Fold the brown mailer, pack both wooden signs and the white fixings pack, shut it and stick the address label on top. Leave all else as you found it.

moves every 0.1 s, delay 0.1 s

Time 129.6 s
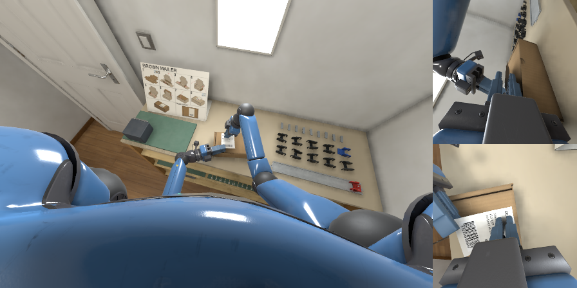C563 R515683356469595502506500600009e549642278 L513678334596503529500599489014e448651241 E509563

R500490494 L500499501
R500487486
R499491478
R499500480
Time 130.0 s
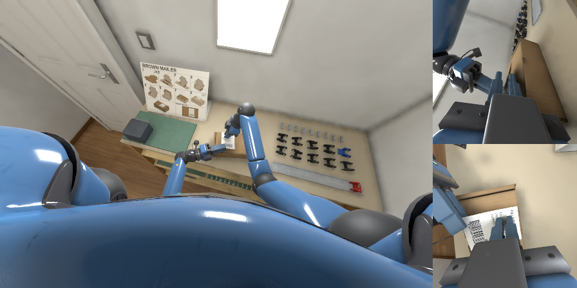C563 R515680352469595502506500600009e549643275 L513677333596503529500599489014e448651240 E509563

R500506488
R500509496
R500510499 L499500500
R500509500 L491500494
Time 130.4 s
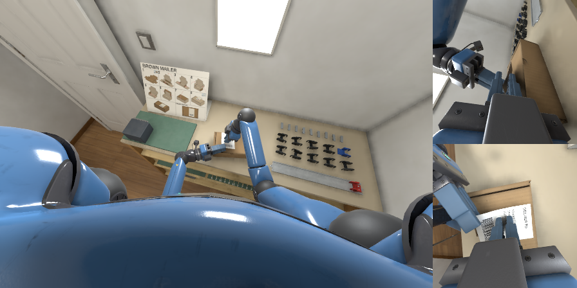C563 R515682347469595502506500600009e549646271 L513677334596503529500599489014e448651241 E509563

R500507500 L483499488
R500506500 L477497484
R500506500 L474495485
L469487493
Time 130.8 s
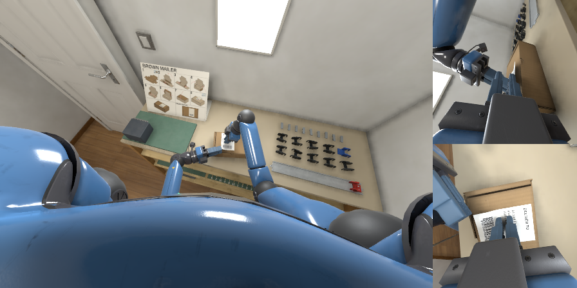C563 R515684347469595502506500600009e550646270 L506676329596503529500599489014e450650237 E509563

L465478501
L463474505
R500504499 L465474505
R500498497 L472478505
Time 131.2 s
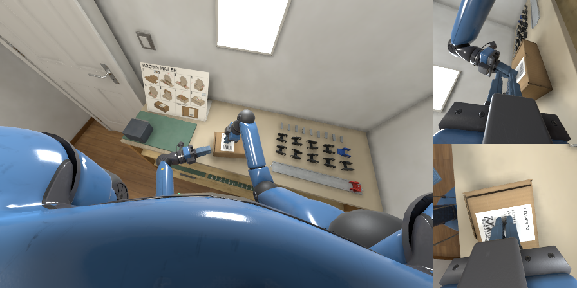C563 R515684347469595502506500600009e549646270 L492668327596504529500599489014e455650235 E509563

R500491493 L481485504
R499488484 L490492502
R498493475 L497496500
R498503477 L500498499501500500500
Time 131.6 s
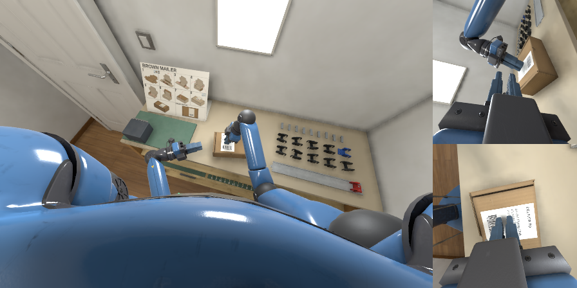C563 R515681343469595502506500600009e550647267 L483661328596504529500599489014e456650237 E509563

R499511486
R500512495
R500510500
R500506501
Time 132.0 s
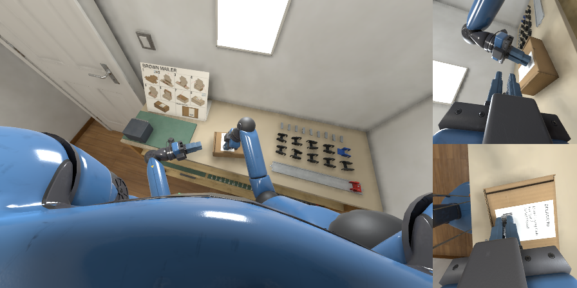C563 R514684337469595502506500600009e551649261 L482661329596503529500599490014e456650238 E509563

R500504500
R500497501
R500490501
R500490501
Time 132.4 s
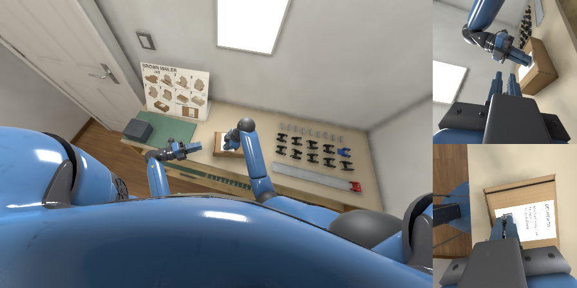C563 R514683337469595502506500600009e551649261 L483661329596503529500599490014e456650238 E509563

hold
hold
hold
R502488501500500500540 L500500500500500500540
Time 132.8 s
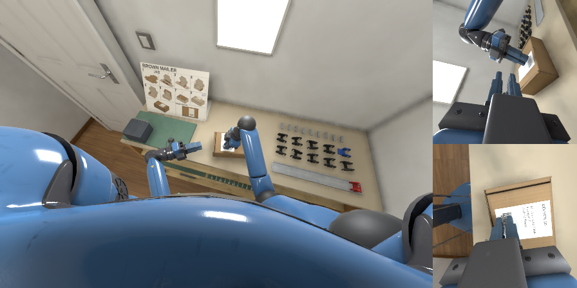C563 R514681337469595502506500600009e551649262 L482661328596503529500599490014e456650238 E509563

R506478502501500500540 L500500500500500500540
R520478504505500500540 L500500500500500500540
R534483505508500499540 L500500500500500500540
R543488505510500499540 L501500500500500500540
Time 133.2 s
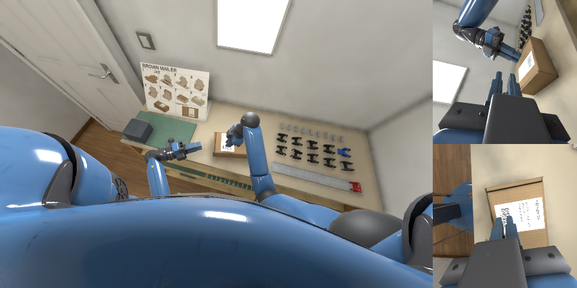C563 R518674338469595505506497600010e552648262 L483661328596503529500599490014e456650238 E509563

R546491505511500499535 L501499500500500500532
R547493505511500499500
R547493506511500499500
R546493506511500499500
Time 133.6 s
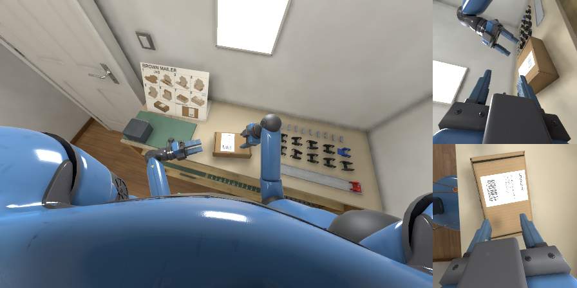C563 R538669340470593520506481598059e556650257 L482661329596503529500599490055e456650238 E509563

R542493506511500499500
R533494504509500499500 L500500499
R524496503506500499500
R512498501
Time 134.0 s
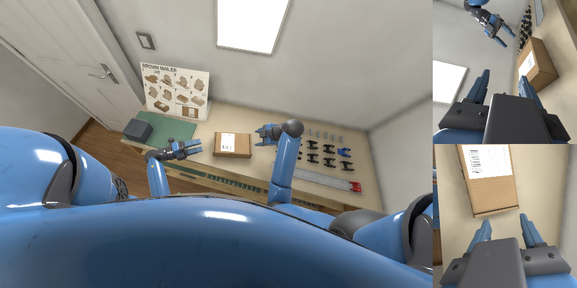C563 R556666343470589534506466594059e559651253 L483661328596503529500599490060e456650238 E509563

hold
hold
hold
R500500500 L500500500
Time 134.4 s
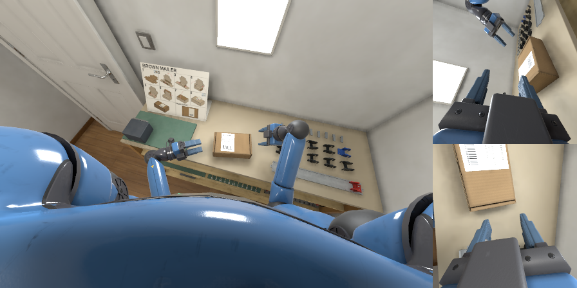C563 R559666343471589536505464593059e560651253 L483661328596503529500599490060e456650238 E509563

hold
hold
hold
hold
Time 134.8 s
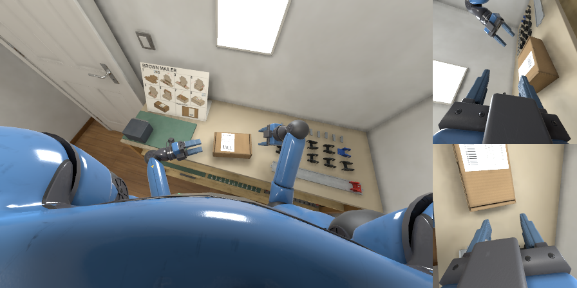C563 R559666343471589536505464593059e560651253 L483661328596503529500599490060e456650238 E509563

hold
hold
hold
hold
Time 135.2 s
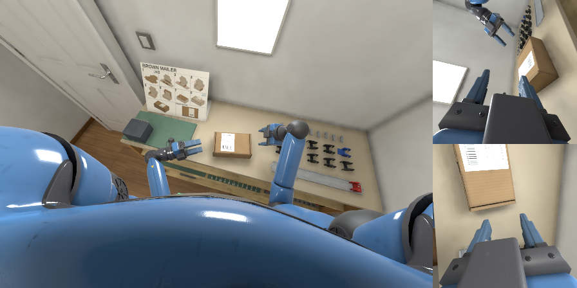C563 R559666343471589536505464593059e560651253 L483661328596503529500599490060e456650238 E509563

done
